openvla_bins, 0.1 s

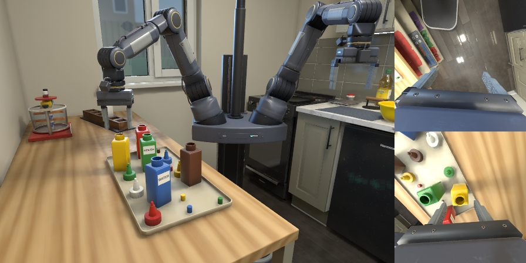R -274 -22 837, -1 95 30, -100 2 -9, 66. L 514 -153 805, 0 96 30, 100 0 0, 110. Base. Camera 395, 0 -96 -29

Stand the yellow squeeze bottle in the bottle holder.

128 134 130 128 130 128 152 128 128 128 128 128 128 255 128 128 128
